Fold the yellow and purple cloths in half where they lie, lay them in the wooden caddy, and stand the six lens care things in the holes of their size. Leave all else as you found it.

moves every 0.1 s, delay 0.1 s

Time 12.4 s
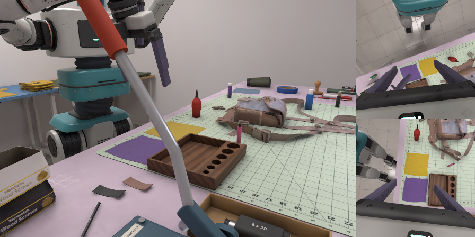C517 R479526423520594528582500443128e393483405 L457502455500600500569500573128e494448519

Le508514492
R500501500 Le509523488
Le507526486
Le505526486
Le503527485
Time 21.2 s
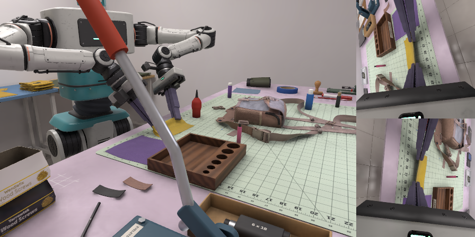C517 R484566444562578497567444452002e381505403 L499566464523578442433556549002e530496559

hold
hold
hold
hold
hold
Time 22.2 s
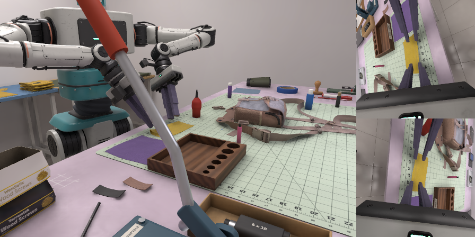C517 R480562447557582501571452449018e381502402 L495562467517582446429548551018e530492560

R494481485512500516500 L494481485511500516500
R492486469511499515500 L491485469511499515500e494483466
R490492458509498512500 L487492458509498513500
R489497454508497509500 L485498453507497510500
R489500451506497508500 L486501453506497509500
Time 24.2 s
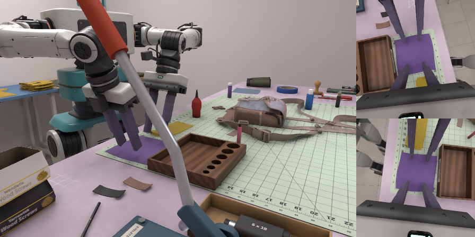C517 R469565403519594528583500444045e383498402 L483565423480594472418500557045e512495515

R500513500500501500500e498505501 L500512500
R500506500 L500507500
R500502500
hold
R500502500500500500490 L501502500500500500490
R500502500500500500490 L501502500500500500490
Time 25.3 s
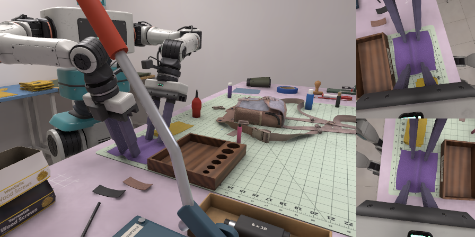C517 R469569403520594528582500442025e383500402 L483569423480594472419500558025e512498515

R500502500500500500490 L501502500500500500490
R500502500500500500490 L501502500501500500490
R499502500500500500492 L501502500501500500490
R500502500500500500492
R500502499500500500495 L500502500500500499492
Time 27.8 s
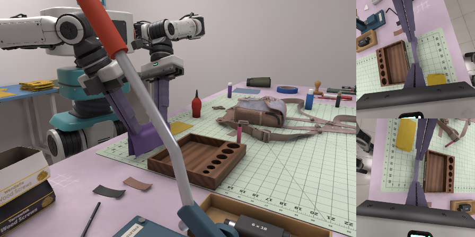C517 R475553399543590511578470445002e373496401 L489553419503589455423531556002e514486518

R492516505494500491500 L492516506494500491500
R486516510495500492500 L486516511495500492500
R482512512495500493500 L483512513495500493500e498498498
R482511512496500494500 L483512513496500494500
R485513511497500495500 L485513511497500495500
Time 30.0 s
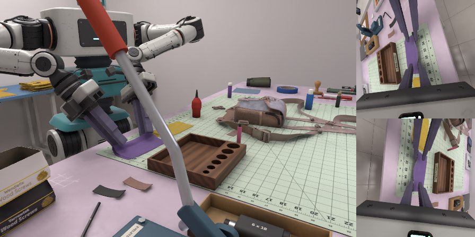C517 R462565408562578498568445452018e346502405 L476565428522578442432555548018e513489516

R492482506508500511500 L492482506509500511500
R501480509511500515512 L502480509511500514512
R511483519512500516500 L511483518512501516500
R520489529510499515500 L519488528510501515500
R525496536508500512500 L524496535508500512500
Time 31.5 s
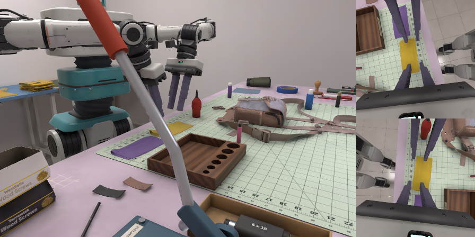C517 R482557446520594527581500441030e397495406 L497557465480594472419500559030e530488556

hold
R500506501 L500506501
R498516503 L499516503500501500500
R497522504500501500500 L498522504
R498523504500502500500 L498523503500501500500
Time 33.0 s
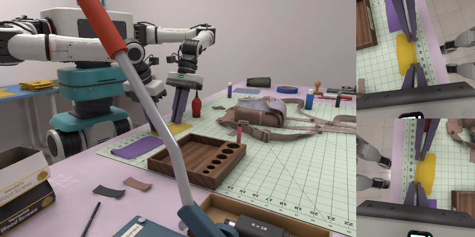C517 R483569447520594527580500440002e397501406 L497569466479594473420500561004e530494556

R502502497 L502504499
hold
hold
L501502500
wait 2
R500491499498500499500 L501491500499500498500
R500479498497500497500 L501479499498500497500
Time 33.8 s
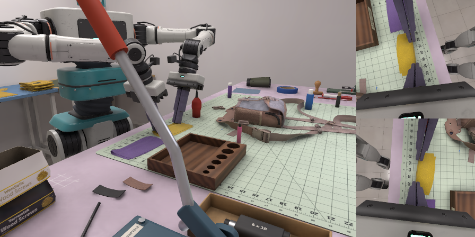C517 R483569446521594527580500440002e397500406 L498568465480594473421500561002e530493556

R500467497496500495500 L501468497496500495500
R501463492496500494500 L501463493495499494500
R504468477496498494500 L503468479495498494500e497479489
R507476462496497494500 L504476464496497494500e494483473
R508483453496497495500 L505483455497497494500
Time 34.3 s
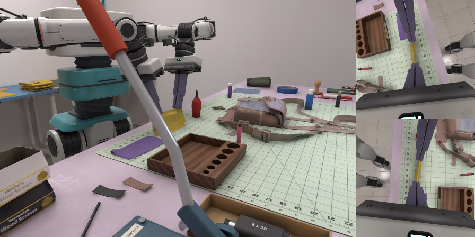C517 R485552439530593520580487442002e392493404 L499552459490593464420513558002e529484552

R509486450496497495500 L506486452496497494500
R509487450495496494500 L507486451495496494500
R510487450495496494500 L508487451495496494500
R514490451496497494500 L511490452496497494500
R518494454496498494500 L517493454496497494500
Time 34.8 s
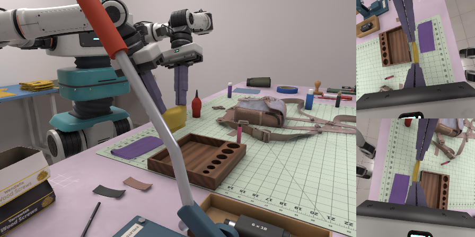C517 R490544412538591517582474449002e390493403 L503544432502591458419526552002e521481531

R524499457496499494500 L523499457496498494500
R528502460496500495500 L527503460496499495500
R530504463496501495500 L530505462496500495500
R530506465495501495500 L530506464496500495500
R525513471495501494500 L525513471496500494500
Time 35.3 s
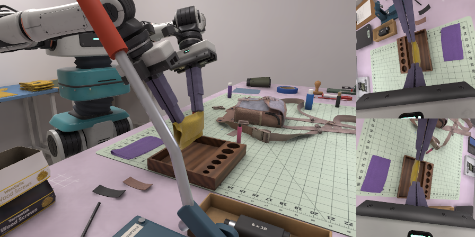C517 R504544389547588512580464452002e405494409 L516544410511588453420536549002e511485515

R518521480496501494500 L518521480496500494500
R508526490497500495500 L508526490496500495500
R500526499497500496500 L500527499497500495500
R490521506497500496500 L491522506497500495500
R484516510497500496500 L484516510497500496500
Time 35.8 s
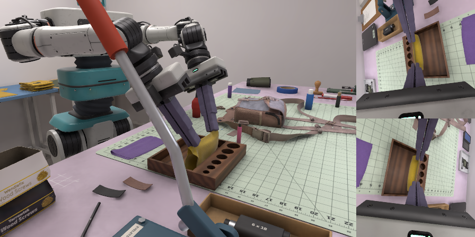C517 R510555382554584507577455454002e405500410 L522555403518584449424545547002e509491512

R482514511498500495500e462508488 L482513511497500496500e507496510
R483513511498500495500 L484514511497500496500
R485513509498500496500 L486514509497500496500
R488511507498499497500 L489512507498500496500
R493507505499499498500 L493507504
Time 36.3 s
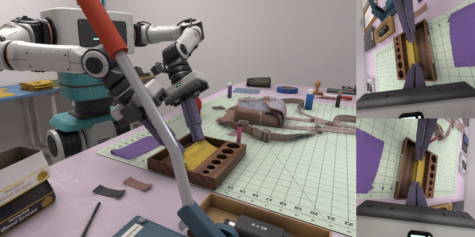C517 R501563387561579502572446457002e387505404 L513563408525579444428554544002e513491517

hold
hold
hold
R500500500500500500516 L500500500500500500516
hold
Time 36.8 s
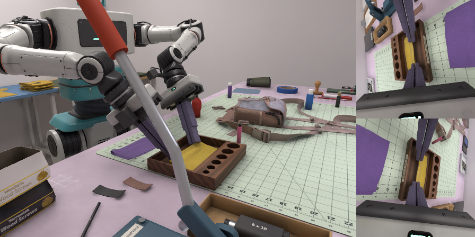C517 R499565389562578502571444458002e384506403 L512565409527578443429556543002e513491517

hold
hold
hold
hold
R498499501501500502500 L498499502501500502500
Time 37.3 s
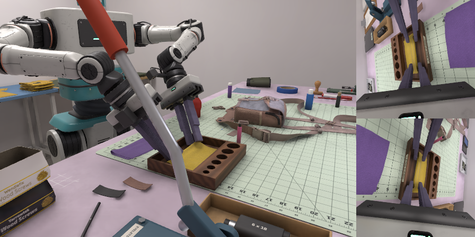C517 R499565389562578502571444458018e384506403 L512565409527578443429556543018e513491517

R493497504504500506500 L494497505504500506500
R491491506506500510500 L491491506506500510500
R492483505507500512500 L491483505507499512500
R489478507508501513512 L488478506508500513512
R482476510508501513500 L483476509508501513500
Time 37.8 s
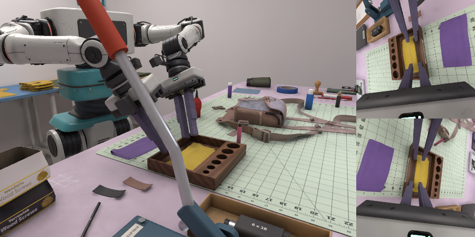C517 R495559391550586510579460453018e388502403 L508559412514586451421540547018e513489517

R473480515507501512500 L474480514508502512500
R462488520507502512500 L464488519507503511500
R455495523507503511500 L457494522507503510500
R453497524507503511500 L456496523507503510500
R456499523507503510500 L459499522507503510500
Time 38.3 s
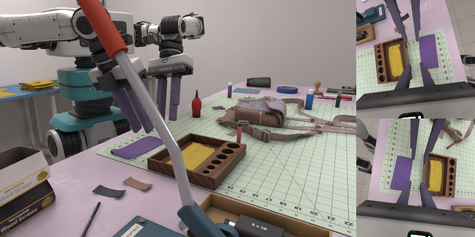C517 R476552401530593520583485446030e384495402 L489552421493593464418515555030e514486518

R461502521507502509500 L463503520507503509500
R471509516506501507500 L473509514505502507500
R484516508503501504500 L485515507503501504500
R494515503 L495514502
L499507500
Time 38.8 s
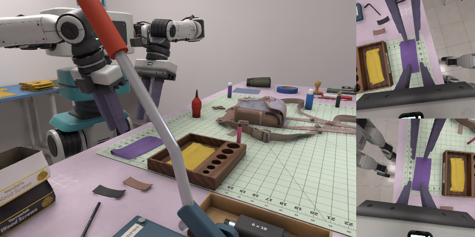C517 R461556409520594527581499442030e373496401 L475556429480594472419500558030e514489518

R500501500
hold
hold
R500511501e500501500 L500511502
R499522503e500504500 L499521503
R498524503 L499524503
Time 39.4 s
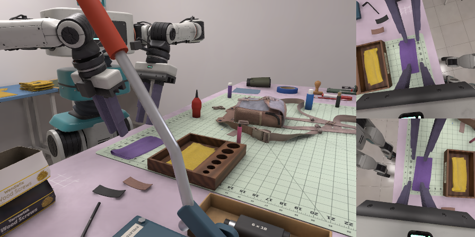C517 R461560409520594527582500442030e373497401 L475560429480594472419500558030e514492518

R498521502 L499521502
R499517501 L499517502e500505500
R500512501500500500493 L500512500500501500493
R502506500 L501506499
R503501498500500500485 L502502499500500500485
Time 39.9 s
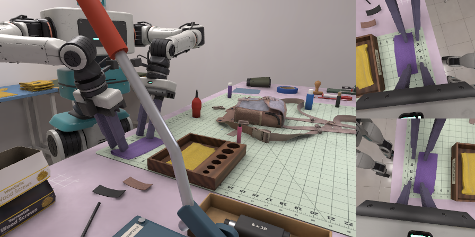C517 R460569410520594528582500442030e372500401 L474569430480594472419500559030e514495518

R503501498 L503501498
R503501497500501500479 L503501498500500500494
R503501497 L503501498
R503502497500500500495 L503501498500500500495
R503502497 L504501497
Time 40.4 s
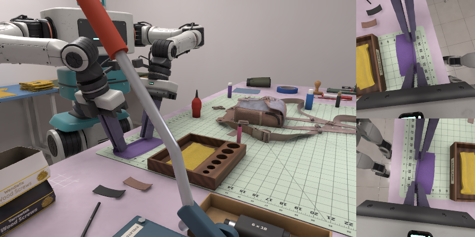C517 R462569409520594527581500442007e374500401 L476569429480594472419500559008e514495518

R503502497
L502502499
hold
hold
R500490499498500498500 L501490500499500498500
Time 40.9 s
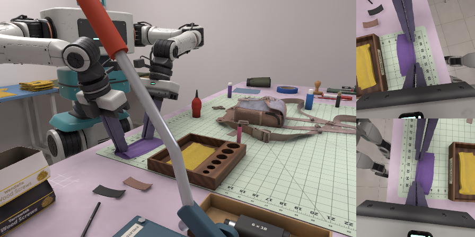C517 R463569409520594528581500442002e375500401 L476569428480594472419500559005e514495518

R500477499497500496500 L501477500498499496500
R503465498496500495500 L502465499496499495500
R507462496496499494500 L507461496495500493500
R521465489495498493500 L520465489495498492500
R534472482494497491500 L532471483495496492500
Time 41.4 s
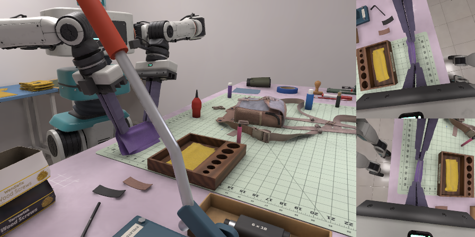C517 R465554407528593522581489443002e371496401 L479554427489593465419512558005e515487519

R542477477494496491500 L539477479494496492500
R545481475494496491500 L541481477494496491500
R545488475494497491500 L542488476495497491500
R545495475494498492500 L543494475495498493500
R544500474495500493500 L543501475495499494500
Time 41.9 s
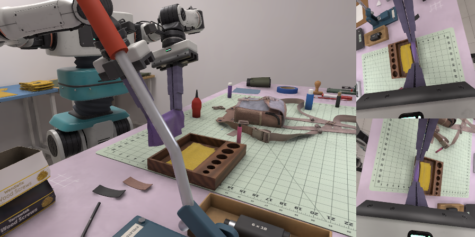C517 R491543393543589514582469451002e391493404 L504543414507589456419531550002e512482517

R543504475496501494500 L542505475496500494500
R540510476496500494500 L538509477496500494500
R534515479496500494500 L533514480496500494500
R521522487496501494500 L520522488496500494500
R506527496496501495500 L505527496497500495500
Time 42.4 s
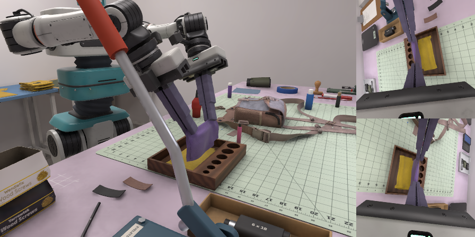C517 R509548383551586510578459454002e408495411 L522548403515586451422541548002e508487512

R492525503496501495500 L492524504497500495500
R485519508497500495500 L485518509497500495500
R482516510498499495500e463509487 L483516511497500495500
R483515510498500495500 L484515510497499495500e505495507
R485514510498500496500 L485514509497500496500
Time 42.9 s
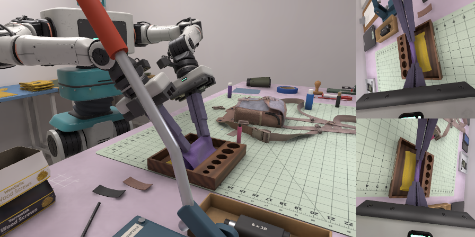C517 R504560385559581504574449456002e394503405 L516560406524581446427551545002e512490515

R487512508498499496500 L487511508497500497500
R493507505 L492508505499500498500
R498503502
hold
hold
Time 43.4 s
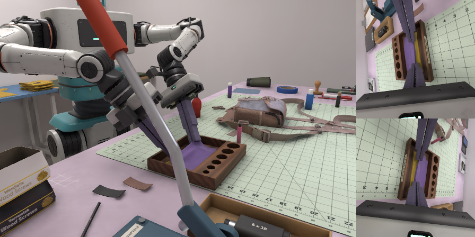C517 R500564388562578503571444458002e384505403 L512564409527578444429556543002e513490517

R500500500499500500516 L500500500500500500516
hold
hold
hold
hold
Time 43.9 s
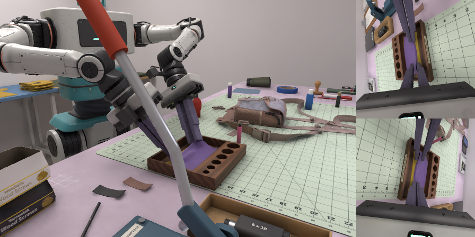C517 R499564388562578502571444458016e384505403 L512564409527578444429556543018e513490517

hold
R499499500501500501500 L499499501500500501500
R494498503504500505500 L495498503503500505500
R490494506506500510500 L491494507506500510500
R488484502507501512500 L493484510508500512500
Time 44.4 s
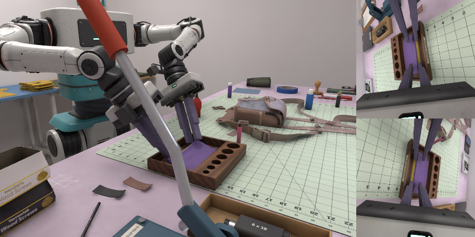C517 R498563389558581505574450456018e385505403 L510563410523581446426551545018e513490517

R488475497508502512540 L498475513508499513540
R487470491510507510540 L505466518505496512540
R487468486511515507540 L512461523502493510540
R486468482512523502540 L522464534499486508540
R485468479513530497537 L531472545497480507530
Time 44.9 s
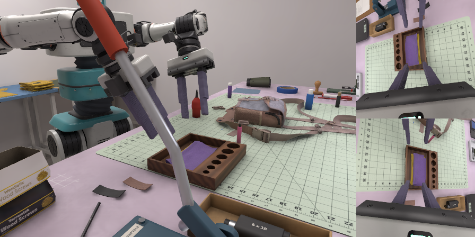C517 R490546384546588512568474432058e389494403 L514545423509588454412529538058e520481528

R485468477513532494500 L536479551495477507500
R485468476511532493500 L539484553493475507500
R485468475510532492500 L540487554492475507500e514494560
R486468475509532490500 L540487554492475506500e509498560
R485467474508531488500 L540487554492475504500e504501558
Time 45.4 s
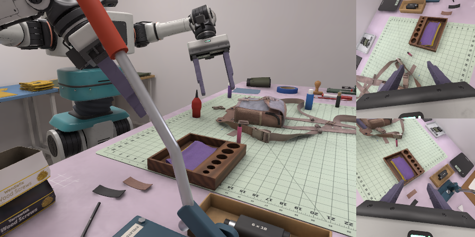C517 R482529370562579496512486402080e372490401 L535535452521583448402519491080e529478561

R484467474506531488500 L540487554492475503500
R484467473504531487500 L540486554491476502500
R484468473502530487500 L541486555491476501500
R485471475500527488500 L541486555491475500500
R487475479499524490500 L541486555491475499500
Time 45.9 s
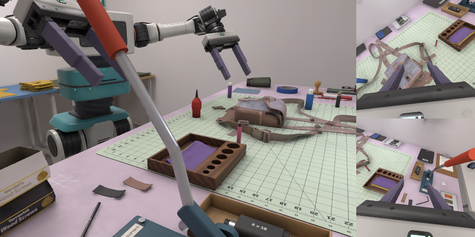C517 R473511356568563463455496411080e358487402 L557527482542575449417509445080e526482591

R490481484499518492500 L542486555492476498500e484507541
R493488489499512495500 L541485555492477497500
R496494494 L540485555492477495500
L539487555493477495500
R500500500500500500500 L534488549495480495500
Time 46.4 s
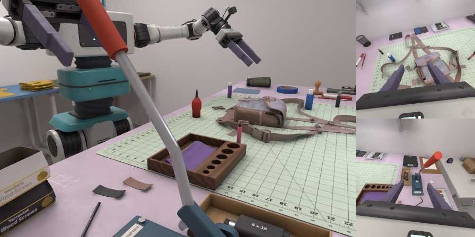C517 R470505351564557449439500421080e356486402 L579519513567564462449502414080e516488611

L529489540496483495500
L521492529497487496500
L514495520498492497500
L507498510500496498500
L502499503
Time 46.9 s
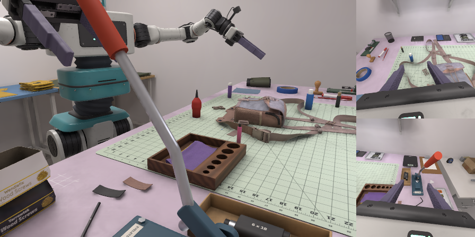C517 R470505351564557450439500421080e356486402 L589515528577557473468500405080e513490615

hold
hold
L509507499500500502488
L519514498501499503500
L530523497501499505500
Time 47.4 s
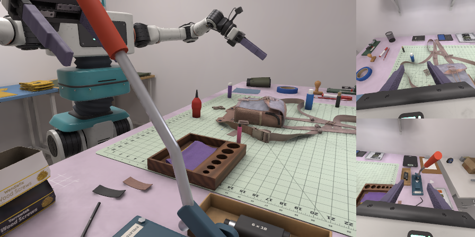C517 R469505351564557449439500421080e356486402 L592517528577559475469500405080e514490615

L539529495502499506500
L546533495502498506500e517493472
L548535495502498506500e519493466
L545532495502499505500
L538531495501499504500
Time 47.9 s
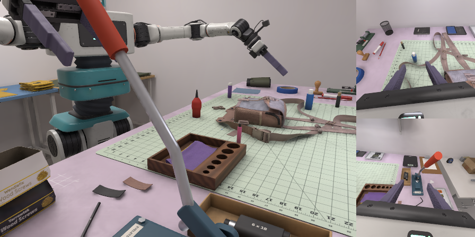C517 R470505351564557449439500421080e356486402 L615534525570569479471500404068e522487601

L528524495
L519516496500500500500
L509508498
hold
L500500500
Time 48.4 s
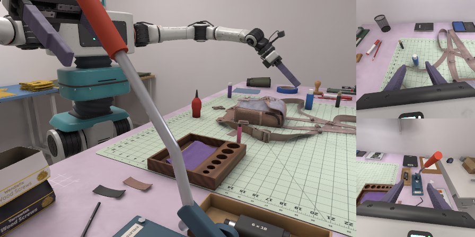C517 R470505351564557450439500421080e356486402 L626544523568571480472500404068e527489589

hold
L501501500
L507507498
L513514496
L519521494
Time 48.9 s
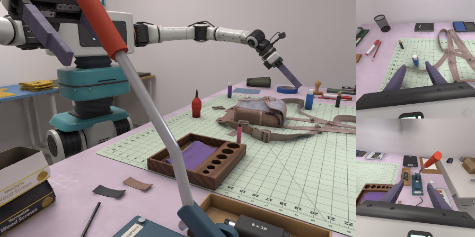C517 R469505351564557449439500421080e356486402 L628546523568571480472500404068e527489588

L523524492
L523523493
L520520494
L515515495
L510510497500500500460
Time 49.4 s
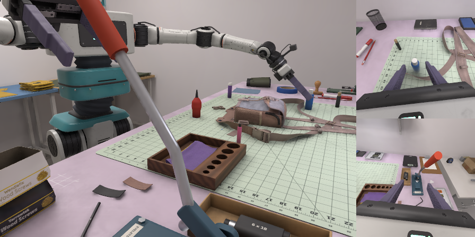C517 R470505351564557449438500421080e356486402 L639558519568571480472500404068e530496573

L505505499500500500460
L502501499500500499460
L501500500500500499460
L500500501500500500468
L500500501
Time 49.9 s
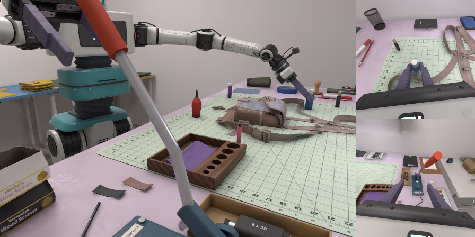C517 R470505351564557450439500421080e356486402 L641560519568571480472500404028e530498568

hold
hold
L500498500
L500487499
L499473499
